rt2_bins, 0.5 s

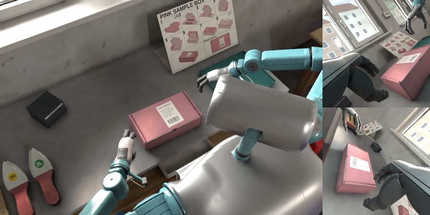R 453 -237 945, 10 14 -98, 60 78 17, 55, tips 15 12 124, 21 81 125, 4 82 125. L 409 147 915, 42 -42 -81, -73 38 -57, 50, tips 15 -14 124, 21 -79 126, 4 -79 125. Base. Camera -98 326 1931, 49 -29 -82, -51 -86 0

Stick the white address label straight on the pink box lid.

1 128 128 128 128 128 128 109 128 128 128 128 128 128 128 128 128 128 128 128 128 128 128 123 128 128 128 128 128 128 128 128 128 128 128 128
